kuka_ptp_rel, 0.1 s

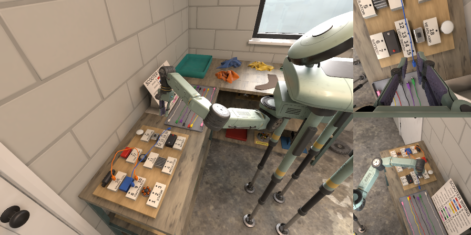R joints -46 109 79 79 87 108 -108, 801 95 184, 8 23 -97, 96 -27 1, 20. Torso joints 582. Base. Camera 439 808 812, 28 -71 -64, -94 -33 -5

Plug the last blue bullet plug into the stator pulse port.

PTP_REL {A1 1.40, A2 -0.12, A3 2.57, A4 -1.67, A5 -2.81, A6 -1.09, A7 -2.70}
